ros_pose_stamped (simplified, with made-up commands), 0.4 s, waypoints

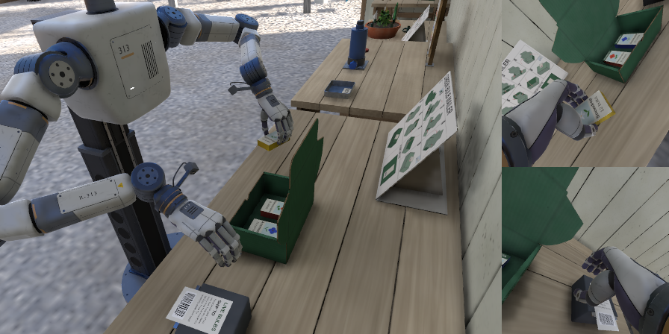R 508 -287 130, 40 -6 -91, 90 -14 41, 46, tips 15 16 124, 21 77 125, 4 77 125, -13 78 121, -27 80 110. L 429 203 128, 0 -1 -100, -90 44 0, 51, tips 15 -12 124, 21 -78 125, 4 -79 125, -12 -78 122, -27 -76 109. Base. Camera 793 -682 688, -38 72 -58, 91 41 -7
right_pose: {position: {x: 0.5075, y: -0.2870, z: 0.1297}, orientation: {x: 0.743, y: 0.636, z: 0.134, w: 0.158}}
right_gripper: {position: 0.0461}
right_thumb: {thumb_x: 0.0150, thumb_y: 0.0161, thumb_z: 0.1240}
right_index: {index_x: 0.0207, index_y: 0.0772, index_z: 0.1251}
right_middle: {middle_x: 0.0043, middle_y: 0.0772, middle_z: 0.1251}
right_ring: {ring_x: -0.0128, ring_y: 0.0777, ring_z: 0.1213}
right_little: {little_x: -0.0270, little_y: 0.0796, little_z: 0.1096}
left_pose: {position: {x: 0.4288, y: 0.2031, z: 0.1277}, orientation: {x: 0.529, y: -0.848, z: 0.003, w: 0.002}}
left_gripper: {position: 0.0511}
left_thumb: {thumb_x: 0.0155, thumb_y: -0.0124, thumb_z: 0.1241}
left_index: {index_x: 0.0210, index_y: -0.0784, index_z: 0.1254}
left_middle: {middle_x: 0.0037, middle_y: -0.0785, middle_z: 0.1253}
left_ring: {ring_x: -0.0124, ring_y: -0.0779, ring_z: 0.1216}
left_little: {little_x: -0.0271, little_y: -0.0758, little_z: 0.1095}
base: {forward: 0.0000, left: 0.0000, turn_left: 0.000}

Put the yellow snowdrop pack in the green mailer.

right_pose: {position: {x: 0.5079, y: -0.2872, z: 0.1293}, orientation: {x: 0.743, y: 0.636, z: 0.135, w: 0.157}}
right_gripper: {position: 0.0458}
right_thumb: {thumb_x: 0.0151, thumb_y: 0.0168, thumb_z: 0.1239}
right_index: {index_x: 0.0207, index_y: 0.0767, index_z: 0.1250}
right_little: {little_x: -0.0271, little_y: 0.0797, little_z: 0.1095}
left_pose: {position: {x: 0.4861, y: 0.0444, z: 0.1257}, orientation: {x: 0.640, y: -0.768, z: 0.003, w: 0.000}}
left_gripper: {position: 0.0363}
left_thumb: {thumb_x: 0.0155, thumb_y: -0.0239, thumb_z: 0.1228}
left_index: {index_x: 0.0209, index_y: -0.0718, index_z: 0.1245}
left_middle: {middle_x: 0.0038, middle_y: -0.0765, middle_z: 0.1251}
left_ring: {ring_x: -0.0128, ring_y: -0.0764, ring_z: 0.1220}
left_little: {little_x: -0.0271, little_y: -0.0756, little_z: 0.1095}
base: {forward: 0.0000, left: -0.0001, turn_left: 0.000}
